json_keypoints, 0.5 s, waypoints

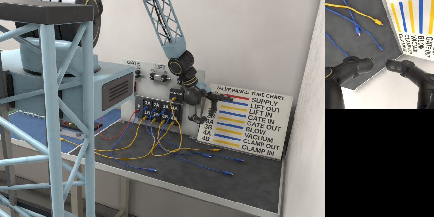R 763 -193 1038, 26 -44 -86, 77 -44 46, 19, tips 0 -22 158, 30 124 157, 0 20 160, -30 125 157. Camera -487 -442 1528, 88 33 -34, 37 -93 6
{"arm": {"points": [731.0, -139.9, 1140.9, 747.6, -184.1, 1028.9, 777.6, -201.5, 1047.0], "thumb": [0.0, -22.2, 157.5], "index": [30.3, 124.4, 157.3], "middle": [0.0, 20.2, 159.9], "ring": [-30.3, 125.0, 156.6]}}

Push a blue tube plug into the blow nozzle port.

{"arm": {"points": [780.1, -160.1, 1038.7, 752.4, -174.8, 921.2, 772.8, -207.8, 927.1], "thumb": [0.0, -22.1, 157.6], "index": [30.3, 124.1, 157.7], "middle": [0.0, 20.9, 160.1], "ring": [-30.3, 125.0, 156.7]}}
